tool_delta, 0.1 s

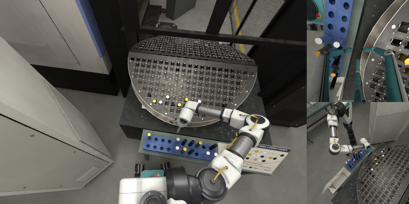R 203 1134 396, 2 99 12, 42 -12 90, 43, tips 0 -28 199, 24 14 199, -25 14 199. Base. Camera 1365, 0 88 48, 100 0 0

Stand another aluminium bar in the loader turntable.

R478440523512497499499t500500500i501500500m500501500 B500500500
